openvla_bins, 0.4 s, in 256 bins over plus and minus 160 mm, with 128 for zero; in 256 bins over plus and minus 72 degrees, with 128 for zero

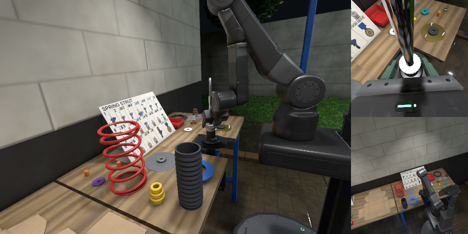R 181 38 849, -3 47 88, 99 -12 9, 66. Base. Camera 418, -8 -95 -30

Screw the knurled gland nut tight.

128 128 127 128 128 128 109 128 128 128
